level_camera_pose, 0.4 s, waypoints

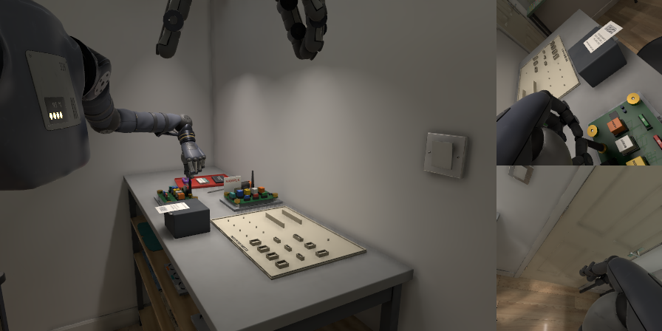R -10 -39 303, 0 100 0, 100 0 6, 96, tips 15 -12 123, 21 106 124, 4 106 125, -13 107 122, -28 104 102. L -214 315 1204, 0 100 0, -48 0 88, 0, tips 20 -36 106, 19 -54 108, 6 -45 63, -11 -43 56, -22 -42 51. Base. Camera 414, 0 21 98, 100 0 0
R498490326500600500600500506096t500500500i500500500m500500500r500500500l500500500 L446579551500600500452500588000t500500500i500500500m500500500r500500500l500500500 B500500500

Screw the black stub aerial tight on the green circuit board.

L446579551500600500499500600000t500501500i500499500m500500501
